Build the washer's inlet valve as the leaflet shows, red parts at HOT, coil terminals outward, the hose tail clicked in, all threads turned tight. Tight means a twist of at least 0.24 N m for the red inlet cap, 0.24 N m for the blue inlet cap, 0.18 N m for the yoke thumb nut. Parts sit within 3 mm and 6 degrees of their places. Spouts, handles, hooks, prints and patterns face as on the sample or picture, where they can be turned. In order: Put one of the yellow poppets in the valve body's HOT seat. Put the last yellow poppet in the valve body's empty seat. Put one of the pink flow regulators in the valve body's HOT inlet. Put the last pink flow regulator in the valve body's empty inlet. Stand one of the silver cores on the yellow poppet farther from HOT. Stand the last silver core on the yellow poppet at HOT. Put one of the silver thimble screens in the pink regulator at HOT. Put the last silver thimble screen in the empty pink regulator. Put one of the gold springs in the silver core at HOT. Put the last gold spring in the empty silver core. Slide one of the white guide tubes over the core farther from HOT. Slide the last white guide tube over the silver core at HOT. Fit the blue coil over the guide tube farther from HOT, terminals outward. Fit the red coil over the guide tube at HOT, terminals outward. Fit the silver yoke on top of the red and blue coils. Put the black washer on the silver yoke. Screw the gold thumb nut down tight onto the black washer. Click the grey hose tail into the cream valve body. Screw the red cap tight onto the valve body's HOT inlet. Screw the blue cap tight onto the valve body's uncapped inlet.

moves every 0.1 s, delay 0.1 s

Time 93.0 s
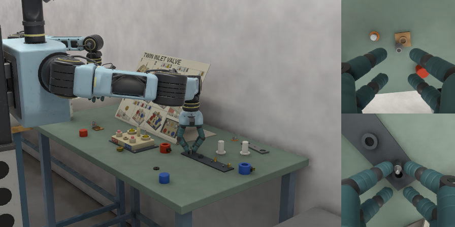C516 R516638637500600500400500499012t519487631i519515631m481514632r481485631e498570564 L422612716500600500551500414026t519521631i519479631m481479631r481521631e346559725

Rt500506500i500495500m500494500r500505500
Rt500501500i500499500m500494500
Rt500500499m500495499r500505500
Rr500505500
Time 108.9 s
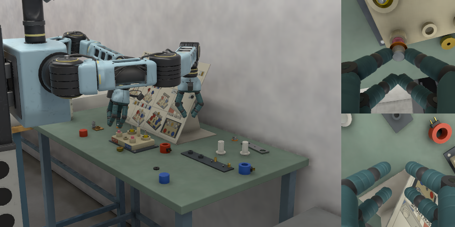C516 R516612656500600500400500499016t519484631i519516631m481516631r481484631e494559582 L447625668478597492535500406011t519514631i519487631m481494630r481506630e402558722

L500503500
L500505501
L499507501
L499506500e500498500
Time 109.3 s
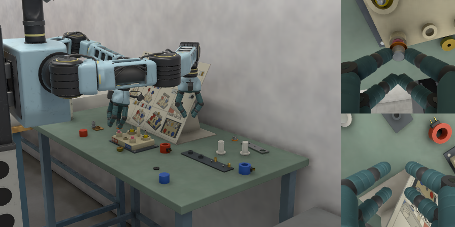C516 R516612656500600500400500499016t519484631i519516631m481516631r481484631e494560582 L447626668478597492535500406011t519514631i519487631m481494630r481506630e402558722

Re499498502 L499504500e502498499
L499503499
L500503499
L499504499
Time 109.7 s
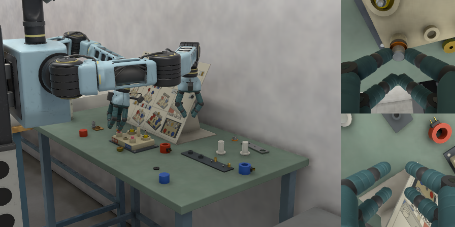C516 R516612656500600500400500499016t519484631i519516631m481516631r481484631e494559582 L447628668478597492535500406011t519514631i519487631m481494630r481506630e402558721

L499504500
L499503500
hold
L500501499
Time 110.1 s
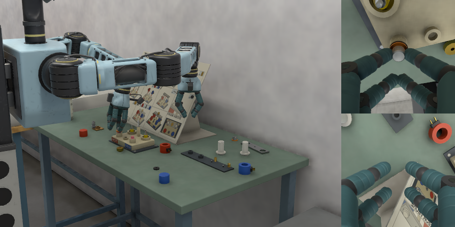C516 R516612656500600500400500499016t519484631i519516631m481516631r481484631e494559582 L447629668478597492535500406011t519514631i519487631m481494630r481506630e402559721

hold
hold
hold
L499500500t500496498i500506498m500504498r500496498
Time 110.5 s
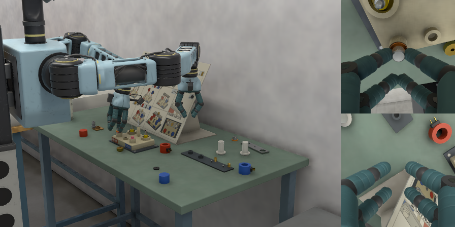C516 R516612656500600500400500499016t519484631i519516631m481516631r481484631e494559582 L447629668478597492535500406011t519514631i519487631m481494630r481506630e402559721

Lt500499499i500502499m500502499r500499499
L499501500t500501500i500499500m500499500r500501500
L499500499t500503500i500497500m500497500r500503500
L499497499t500505500i500495500m500495500r500505500
